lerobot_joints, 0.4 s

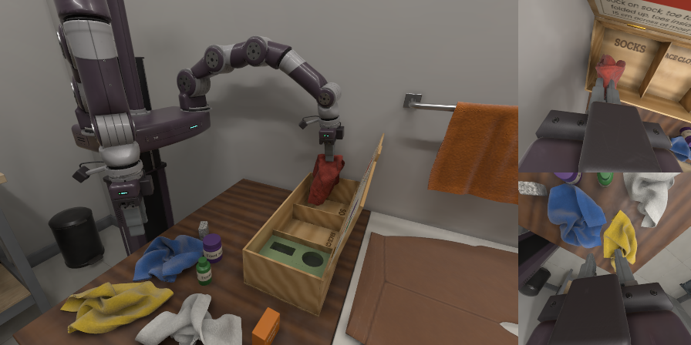R joints 26 47 -12 139 1 6 -73, 333 -318 191, 0 0 -100, 71 -70 0, 36. L joints 3 59 11 55 -15 51 10, 617 263 220, 7 21 -98, 7 -98 -20, 8. Torso joints 838. Base. Camera 813 -585 532, -46 79 -41, 87 50 -1
{"right_j1.pos": 25.6, "right_j2.pos": 46.8, "right_j3.pos": -12.0, "right_j4.pos": 138.8, "right_j5.pos": 1.5, "right_j6.pos": 6.2, "right_j7.pos": -72.6, "right_grip.pos": 39, "left_j1.pos": 3.0, "left_j2.pos": 58.8, "left_j3.pos": 10.8, "left_j4.pos": 55.4, "left_j5.pos": -15.0, "left_j6.pos": 50.9, "left_j7.pos": 9.5, "left_grip.pos": 8, "t1.pos": 837.9, "forward.pos": 0.0, "left.pos": 0.0, "turn_left.pos": 0.0}

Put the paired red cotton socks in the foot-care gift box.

{"right_j1.pos": 25.6, "right_j2.pos": 46.8, "right_j3.pos": -12.0, "right_j4.pos": 138.8, "right_j5.pos": 1.5, "right_j6.pos": 6.2, "right_j7.pos": -72.6, "right_grip.pos": 39, "left_j1.pos": 0.8, "left_j2.pos": 63.7, "left_j3.pos": 10.2, "left_j4.pos": 52.0, "left_j5.pos": -14.1, "left_j6.pos": 51.7, "left_j7.pos": 11.1, "left_grip.pos": 6, "t1.pos": 837.9, "forward.pos": 0.0, "left.pos": 0.1, "turn_left.pos": 0.0}
